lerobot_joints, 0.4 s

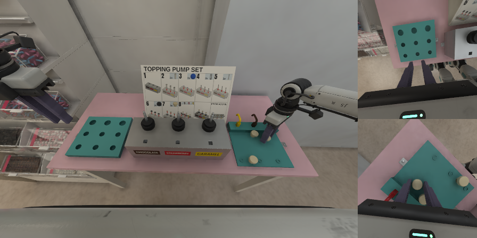R joints 82 62 -101 89 -95 84 -6, 428 -423 4, -17 -11 -98, -55 83 0, 41. L joints 111 77 -97 112 -81 101 -146, 385 384 207, 0 0 -100, -3 -100 0, 28. Torso joints 353. Base. Head 0 52. Camera 145 0 513, 61 0 -79, 0 -100 0
{"right_j1.pos": 82.1, "right_j2.pos": 62.3, "right_j3.pos": -100.6, "right_j4.pos": 88.7, "right_j5.pos": -94.7, "right_j6.pos": 84.2, "right_j7.pos": -5.9, "right_grip.pos": 32, "left_j1.pos": 110.8, "left_j2.pos": 77.1, "left_j3.pos": -96.6, "left_j4.pos": 112.0, "left_j5.pos": -80.6, "left_j6.pos": 100.8, "left_j7.pos": -145.9, "left_grip.pos": 22, "t1.pos": 353.4, "forward.pos": 0.0, "left.pos": 0.0, "turn_left.pos": 0.0, "pan.pos": 0.0, "tilt.pos": 52.1}

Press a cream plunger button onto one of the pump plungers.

{"right_j1.pos": 82.1, "right_j2.pos": 62.3, "right_j3.pos": -100.5, "right_j4.pos": 88.7, "right_j5.pos": -94.7, "right_j6.pos": 84.3, "right_j7.pos": -5.9, "right_grip.pos": 19, "left_j1.pos": 110.8, "left_j2.pos": 77.1, "left_j3.pos": -96.6, "left_j4.pos": 112.0, "left_j5.pos": -80.6, "left_j6.pos": 100.8, "left_j7.pos": -145.9, "left_grip.pos": 22, "t1.pos": 353.4, "forward.pos": 0.0, "left.pos": 0.0, "turn_left.pos": 0.0, "pan.pos": 0.1, "tilt.pos": 52.1}
